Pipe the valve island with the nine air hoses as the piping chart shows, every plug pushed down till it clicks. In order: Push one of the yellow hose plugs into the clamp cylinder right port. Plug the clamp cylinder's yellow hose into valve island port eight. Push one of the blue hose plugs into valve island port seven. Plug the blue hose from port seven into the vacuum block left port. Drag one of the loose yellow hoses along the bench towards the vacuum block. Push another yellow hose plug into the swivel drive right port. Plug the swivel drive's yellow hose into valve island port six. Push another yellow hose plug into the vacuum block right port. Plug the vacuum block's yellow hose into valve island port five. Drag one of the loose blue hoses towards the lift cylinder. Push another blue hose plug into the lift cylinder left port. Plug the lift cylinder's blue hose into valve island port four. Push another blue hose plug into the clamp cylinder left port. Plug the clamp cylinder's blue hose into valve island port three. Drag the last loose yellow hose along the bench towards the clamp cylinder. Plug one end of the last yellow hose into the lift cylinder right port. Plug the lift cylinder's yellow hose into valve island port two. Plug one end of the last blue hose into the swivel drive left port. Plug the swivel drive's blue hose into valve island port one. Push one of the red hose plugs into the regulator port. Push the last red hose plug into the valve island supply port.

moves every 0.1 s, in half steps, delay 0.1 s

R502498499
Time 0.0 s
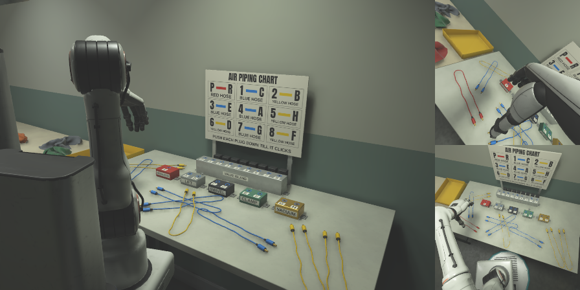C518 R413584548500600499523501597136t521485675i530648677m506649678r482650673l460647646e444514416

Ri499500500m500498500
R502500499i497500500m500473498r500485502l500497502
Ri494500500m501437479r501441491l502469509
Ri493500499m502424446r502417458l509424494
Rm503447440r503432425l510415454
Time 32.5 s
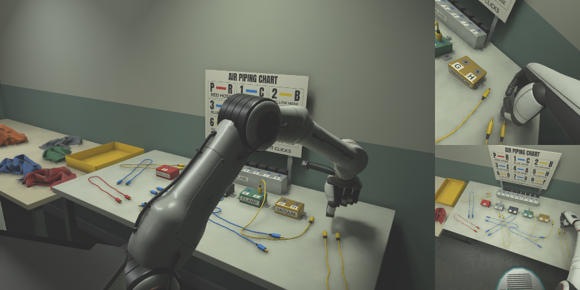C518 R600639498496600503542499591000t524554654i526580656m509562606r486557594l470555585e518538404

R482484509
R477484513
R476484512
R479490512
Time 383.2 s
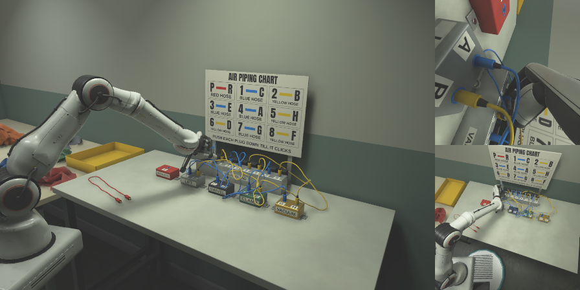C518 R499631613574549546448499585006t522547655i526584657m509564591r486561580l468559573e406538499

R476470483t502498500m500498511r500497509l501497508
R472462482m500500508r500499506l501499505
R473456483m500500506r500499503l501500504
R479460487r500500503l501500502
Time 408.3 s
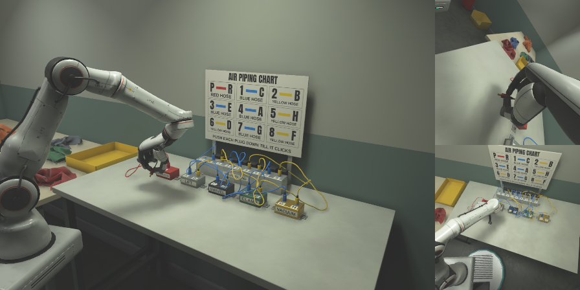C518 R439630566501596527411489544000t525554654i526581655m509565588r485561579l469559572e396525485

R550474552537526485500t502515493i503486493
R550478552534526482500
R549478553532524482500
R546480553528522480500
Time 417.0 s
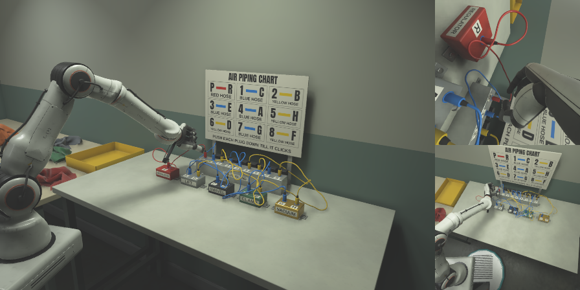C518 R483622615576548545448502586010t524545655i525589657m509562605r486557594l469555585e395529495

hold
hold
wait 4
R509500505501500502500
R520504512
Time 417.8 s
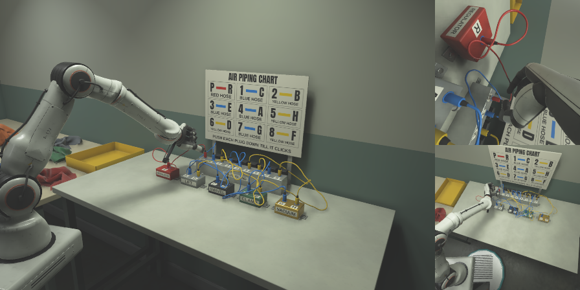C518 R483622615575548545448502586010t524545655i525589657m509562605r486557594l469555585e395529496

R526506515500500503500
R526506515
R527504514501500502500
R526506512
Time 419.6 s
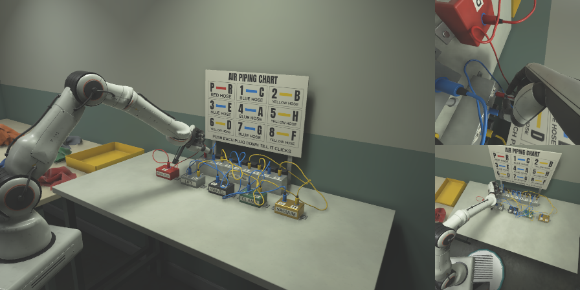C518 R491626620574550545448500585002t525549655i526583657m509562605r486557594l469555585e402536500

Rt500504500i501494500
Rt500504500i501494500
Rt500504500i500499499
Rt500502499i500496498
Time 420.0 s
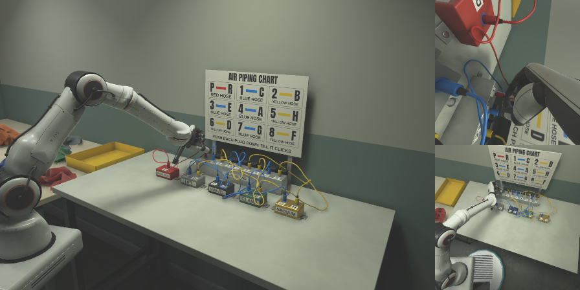C518 R491626620574550545448500585000t525553655i526577658m509562605r486557594l469555585e402536500

Rt500506497i501492496m500500497r500501497l501501497
Rt501509495i502488494m500499495r500500496l501501496
Rt501507496i502491495r500500496
Rt500505497i501494497m500500495r500500496l501501496
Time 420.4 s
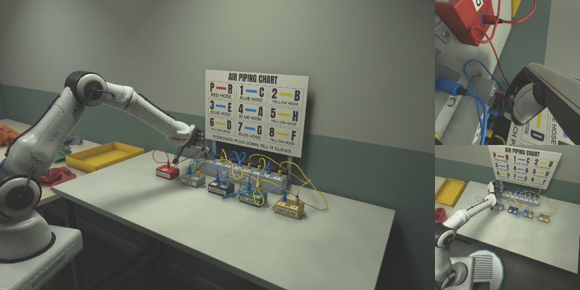C518 R491625620574550545448500585000t524554655i526576657m509561602r486557590l470556581e402536500

Rm500500495r500500496
Rm500500496r500501496l501501497
R499502498m500500496r500501496l500501497
R499508498t501506497i502493496m500500496r500501496l500501497
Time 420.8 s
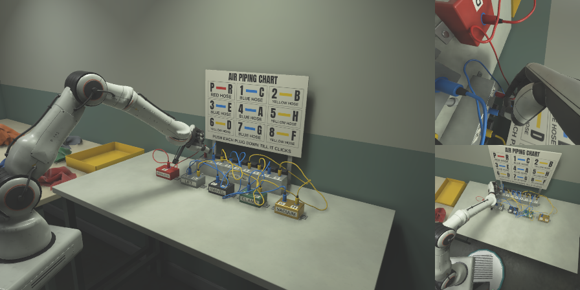C518 R491626620574550545448500585000t524554655i526576657m510561596r486558586l470558577e402536500

R499514498t501507497i502492496m500500496r499501496l500501497
R500520497t501508496i502491495m500501496r499501497l500501497
R499520496t501509496i501490495r499501497
R498518494t501510495i501489494m500502498r500502498
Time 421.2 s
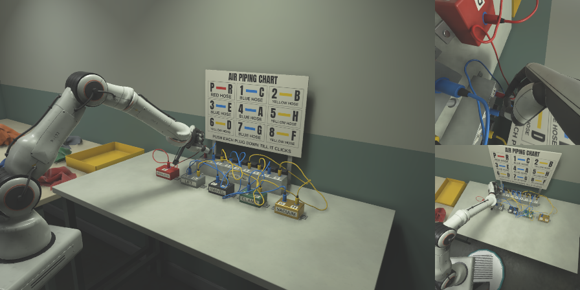C518 R492626621574550546448499585000t524554655i527576657m510562591r486559581l469559574e402536501

R496518493t502511495i502489494l500500499
R496520493r500502499
R495520491
R495522491
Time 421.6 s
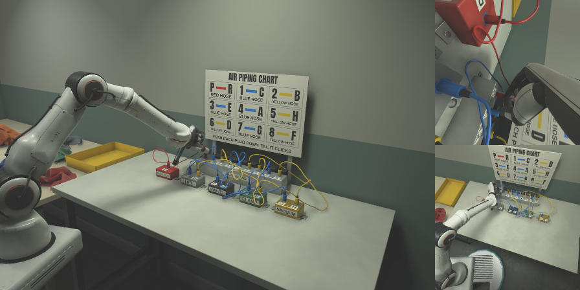C518 R491626621574549546448499585000t524554654i526576657m510564589r486560579l469559572e402536501

R495524491
R496526493
hold
hold
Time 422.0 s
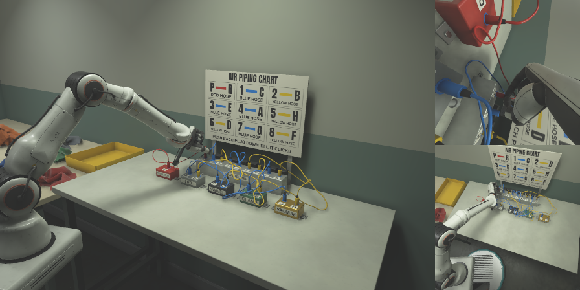C518 R491626621574549546448499585000t524555654i526577657m510564589r486561579l469559572e402536501

R496512495t502508496i502490494m500500501r500500501l500500501
R496500498t501501498i500499497m500497505r500497504l501499502
R497498500t501493500i499509499m499500508r500495508l501498506
Rt501490500i499512499m499499509r500497512l501497510
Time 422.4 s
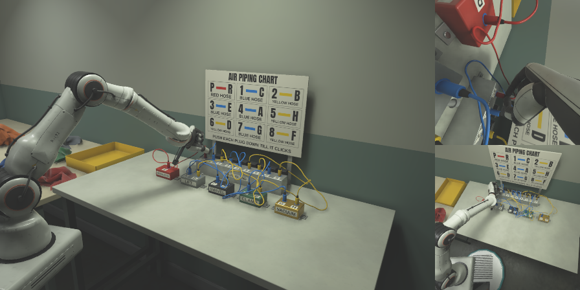C518 R491626621574550545448499585000t524554654i526577657m510562593r486559582l469558574e402536501

R496496498t501490502i499512501
R495492497t500495501i499508501m500500503l501499506
R489488493m500500503r500501502
R483482488t500501499m500500503r500500501
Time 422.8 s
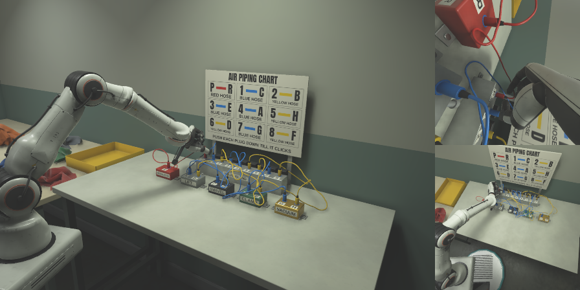C518 R490626620574550545448500585011t525544655i525591657m509562600r486557593l470556584e402536500

R474470485m500500503
R472460482i500498500m500500503
R473458483m500500503
R479462487i500497499
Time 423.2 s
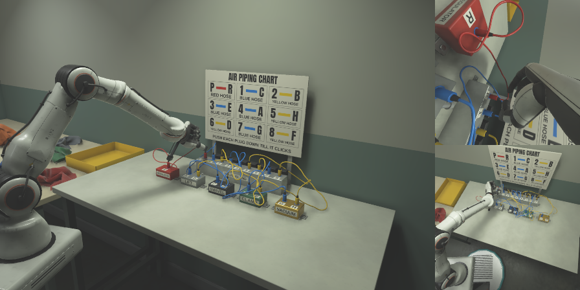C518 R485619617574550545448500585010t525545654i525591657m509561604r486557594l470556585e397531497

R489476493
R497490497i500499500
Ri500499500
hold
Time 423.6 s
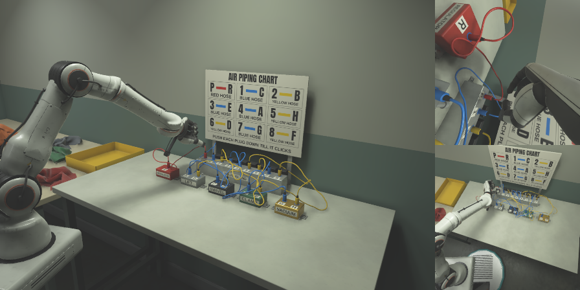C518 R483616616574550545448500585009t525545654i525590657m509561605r486557594l470556585e394528494

R495496497t500496501i500503500
R479496487498500501500t499490501i499508500
R457494473497498503500t498486504i498513503
R425490453495496504500t496486510i497515511
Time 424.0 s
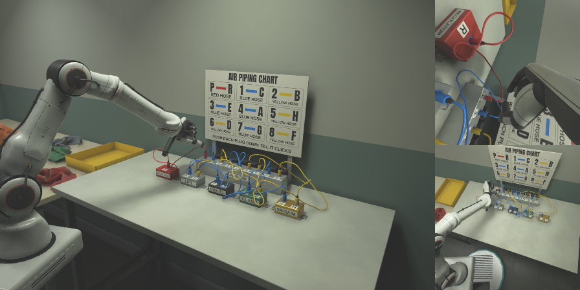C518 R481616614573551545448500585019t524538655i524595657m509562606r486557594l470556585e393527493

R400488435495496504500
R395488420495496504500t497496506i499504506
R412492409494496505500t499499502
R462496407
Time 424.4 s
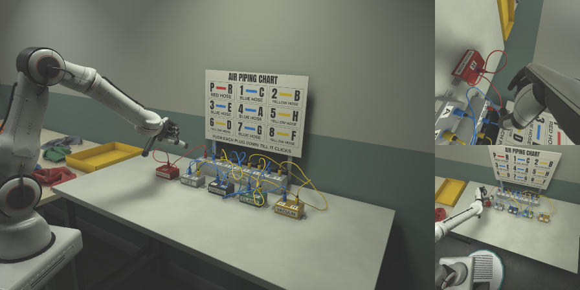C518 R460613600571553546445501583037t520527665i521608668m509562606r486557594l470556585e381518481

R514498403500502503500
R557500396500506503500t501499501
R580500390501510502500
R589498388501510502500
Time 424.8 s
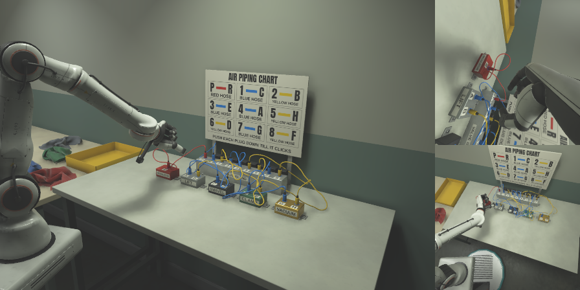C518 R465612578571554545446500584037t521526666i521607668m509562606r486557594l470556585e374515469

R589498388500510500500
R592498388500510500500
R591500387500510497500
R591500387500510497500
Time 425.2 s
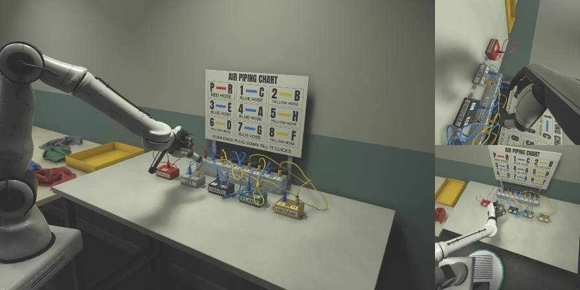C518 R484612554573553542451498587037t521526667i521607668m509562606r486557594l470556585e377515466

R592498385500510497500
R591498387
R589498388497506497500
R581498397
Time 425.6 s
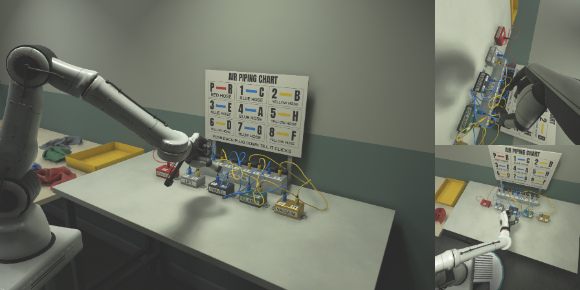C518 R506612527576551540455498589037t521526667i521607668m509562606r486557594l470556585e389518462

R567500414499504496500
R547500441499502496500
R528498464497502497500
R513496484
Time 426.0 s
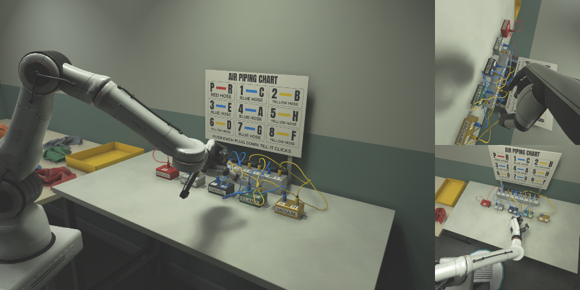C518 R516612514577550540455499589037t521526667i522607668m509562606r486557594l470556585e396520459

hold
hold
hold
hold
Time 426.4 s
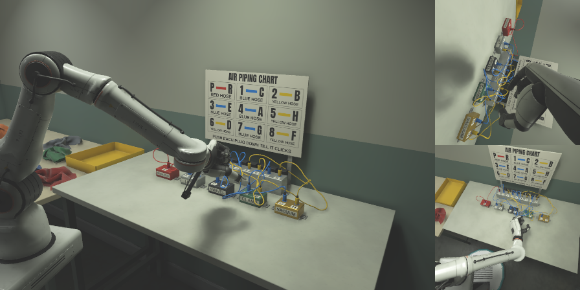C518 R517611513578550538456500590037t521526667i522607668m509562606r486557594l470556585e396520458

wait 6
R498500501
R497500503
hold
hold
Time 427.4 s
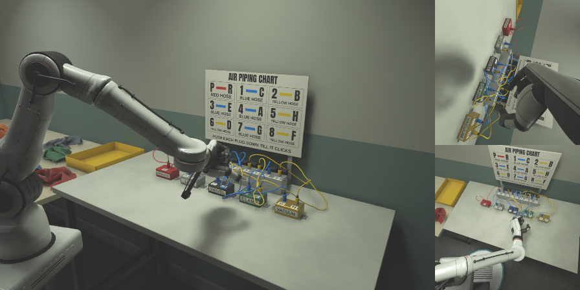C518 R517612513578550538456500590037t521526667i522607668m509562606r486557594l470556585e396520458

hold
hold
hold
hold
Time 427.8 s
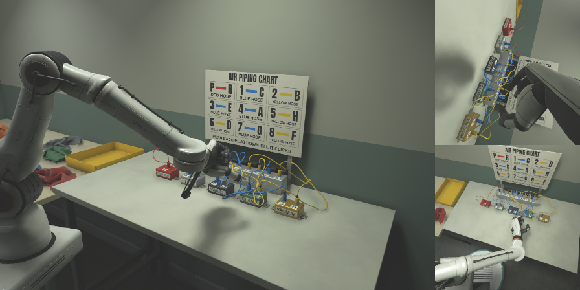C518 R517612513578550538456500590037t521526667i522607668m509562606r486557594l470556585e396520458

hold
hold
hold
hold
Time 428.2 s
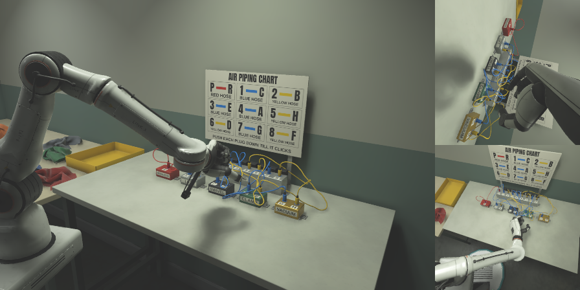C518 R517612513578550538456500590037t521526667i522607668m509562606r486557594l470556585e396520458

done
